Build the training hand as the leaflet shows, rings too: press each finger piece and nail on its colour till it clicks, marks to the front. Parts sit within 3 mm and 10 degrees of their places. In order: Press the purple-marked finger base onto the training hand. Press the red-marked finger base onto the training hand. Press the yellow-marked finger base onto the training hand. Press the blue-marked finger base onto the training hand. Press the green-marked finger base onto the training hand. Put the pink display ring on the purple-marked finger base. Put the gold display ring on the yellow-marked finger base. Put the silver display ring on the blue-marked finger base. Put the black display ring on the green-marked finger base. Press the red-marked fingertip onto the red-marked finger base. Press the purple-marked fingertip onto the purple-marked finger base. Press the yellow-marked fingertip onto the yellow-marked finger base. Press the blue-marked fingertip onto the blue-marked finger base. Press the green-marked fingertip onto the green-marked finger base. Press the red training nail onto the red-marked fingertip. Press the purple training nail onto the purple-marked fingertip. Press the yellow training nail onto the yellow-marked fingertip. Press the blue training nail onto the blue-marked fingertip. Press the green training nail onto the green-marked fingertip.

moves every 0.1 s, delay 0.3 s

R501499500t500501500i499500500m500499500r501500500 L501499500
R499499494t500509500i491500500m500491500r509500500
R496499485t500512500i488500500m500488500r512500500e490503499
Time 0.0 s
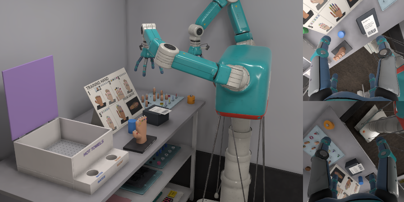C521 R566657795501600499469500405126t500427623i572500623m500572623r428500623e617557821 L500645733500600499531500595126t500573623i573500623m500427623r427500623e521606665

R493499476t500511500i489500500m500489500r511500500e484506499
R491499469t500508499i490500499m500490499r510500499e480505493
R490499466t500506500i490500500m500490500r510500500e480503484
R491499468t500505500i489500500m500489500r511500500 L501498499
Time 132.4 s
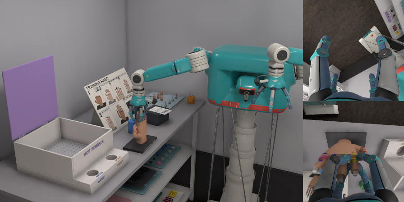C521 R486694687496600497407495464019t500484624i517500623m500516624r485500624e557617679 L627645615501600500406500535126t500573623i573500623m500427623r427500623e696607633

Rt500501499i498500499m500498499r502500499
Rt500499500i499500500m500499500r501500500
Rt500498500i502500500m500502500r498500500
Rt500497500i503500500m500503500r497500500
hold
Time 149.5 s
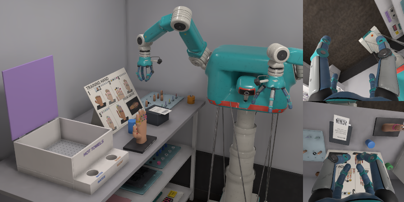C521 R494662757500600498408499461024t500482623i519500623m500519623r481500623e538572712 L627645615501600501406500535126t500573623i573500623m500427623r427500623e696606633

R503497556501499501500
R503501556
R503506555500499500500e479503546
R503511554e480506548
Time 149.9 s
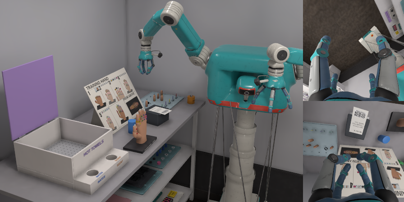C521 R496659782500600499408500460024t500482623i519500623m500519623r481500623e527568728 L627645615501600501406500535126t500573623i573500623m500427623r427500623e696607633

R503517552501499500500e480512547
R502524549e477521542
R501532544e475529538
R501538538500499500500e475535535
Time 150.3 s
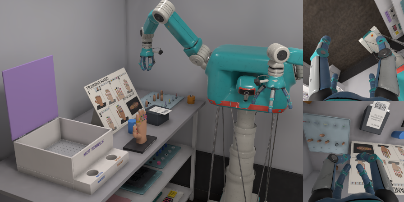C521 R497662806500600499409500459024t500482623i519500623m500519623r481500623e518570749 L627645615501600501406500535126t500573623i573500623m500427623r427500623e696606633

R502544532e478537532
R501547525
R501549518501500501500
R500549512
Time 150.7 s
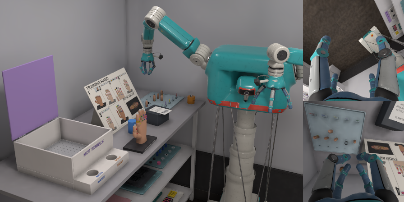C521 R498676825501600499410500457024t500482623i519500623m500519623r481500623e507582766 L627645615501600501406500535126t500573623i573500623m500427623r427500623e696607633

R500545508
R500538504500499500500
R500528502
R500519500
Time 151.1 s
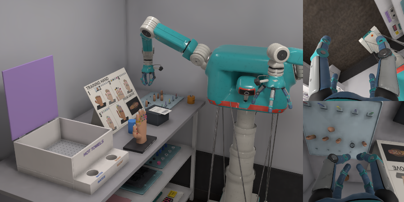C521 R498697834500600499410500457024t500482623i519500623m500519623r481500623e501597779 L627645615501600500406500535126t500573623i573500623m500427623r427500623e696607633

R500510500
hold
hold
hold
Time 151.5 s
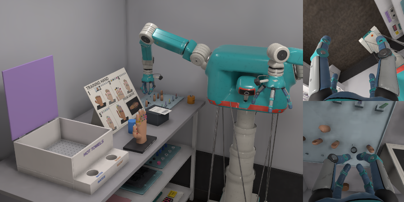C521 R498711835501600499410500456024t500482623i519500623m500519623r481500623e500605785 L627645615501600500406500535126t500573623i573500623m500427623r427500623e696607633

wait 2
R500507500t500493500i506500500m500506500r494500500
R500514499
R500519499501501501500r494500500
R500520500m500503500
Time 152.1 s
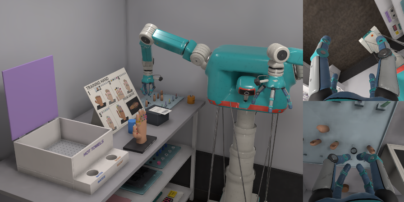C521 R498712835501600500410500456024t500482623i519500623m500519623r481500623e500606785 L627645615501600500406500535126t500573623i573500623m500427623r427500623e696607633

R501520500500500500500
R500519500
R499515500
R500510500
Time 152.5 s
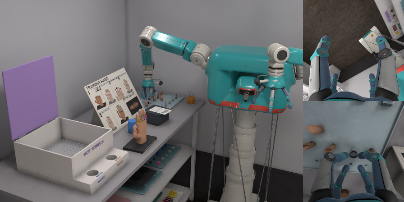C521 R498720835500600500410500456036t500475623i524500623m500524623r475500623e499611787 L627645615501600500406500535126t500573623i573500623m500427623r427500623e696607633

hold
hold
hold
hold
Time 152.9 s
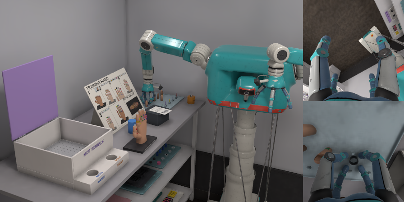C521 R498727835500600500410500456037t500475623i525500623m500525623r475500623e499616790 L627645615501600500406500535126t500573623i573500623m500427623r427500623e696607633

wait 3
R501500500
hold
hold
Rt500504500i496500500m500495500r505500500
hold
Rt500504500m500495500r506500500
R500501500t500504500i496500500m500495500r506500499
Rt500504500i496500500m500495500r507500499
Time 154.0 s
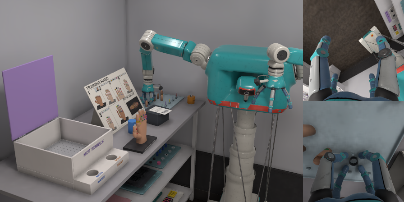C521 R498727835500600501410500456036t500475623i524500623m500524623r474500623e499616790 L627645615501600500406500535126t500573623i573500623m500427623r427500623e696607633

Rt500504500i496500500m500495500r507500499
Rt500504500i496500500m500495500
Rt500504500i496500500m500495500r506500500
Rt500499500i495500500m500499499
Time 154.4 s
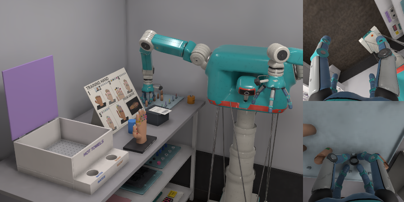C521 R498727835500600501410500456024t500481623i520500623m500519623r478500624e499616790 L627645615501600500406500535126t500573623i573500623m500427623r427500623e696607633

Rt500499500i501500500m500500499r506500500
Rt500502499i498500499m500496499r502500499
Ri497500498m500495498r503500498
R501499499m500495499r503500498
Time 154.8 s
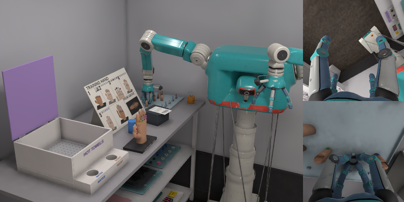C521 R498727835500600501410500456019t500483623i517500623m500516624r483500624e499616790 L627645615501600500406500535126t500573623i573500623m500427623r427500623e696607633

R501496499
R500491501i497500499
R500486501
R500486501
R500489501
